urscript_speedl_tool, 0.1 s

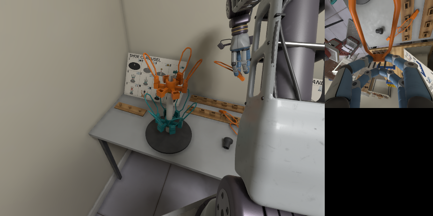R 342 348 585, 20 87 -44, 60 25 76, 21, tips 18 -18 146, 18 19 146, -18 7 142, -18 -6 142. Base. Head -19 44. Camera 698, 0 69 72, 100 0 0

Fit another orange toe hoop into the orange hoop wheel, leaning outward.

speedl(in_tool([0.006, -0.097, -0.130, -0.21, 0.14, -0.65]), a=5)
rq_move(243)
set_thumb([0.000, 0.000, 0.000])
set_index([0.000, 0.000, 0.000])
set_middle([0.000, 0.000, 0.000])
set_ring([0.000, 0.000, 0.000])
set_base([0.000, 0.000, 0.00])
set_head([0.00, 0.00])
